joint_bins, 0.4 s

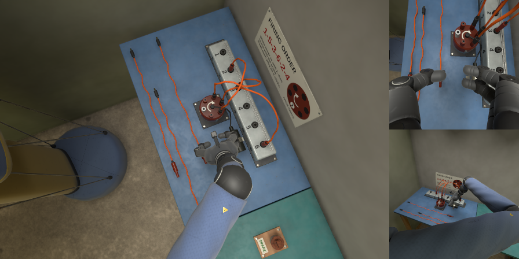R joints 80 64 -91 97 -61 11 133, 778 -393 176, 13 42 -90, 98 -18 5, 32, tips 0 -28 159, 15 27 160, -15 27 160. Torso joints 901. Base. Camera 651 -466 1121, 9 15 -98, 88 -48 0

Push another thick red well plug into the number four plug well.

141 117 113 143 93 88 143 54 128 128 128 128 128 128 128 128 128 126 128 128 128
